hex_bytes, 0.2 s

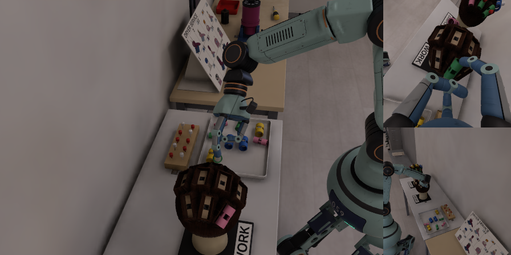R 52 627 618, -20 69 -70, -98 -10 19, 51, tips 0 29 103, 31 18 147, -31 18 147. Base. Camera 867, -4 65 75, 100 5 0

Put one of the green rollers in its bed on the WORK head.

7EC802828800800800BEE800800800800800800800800800800800800
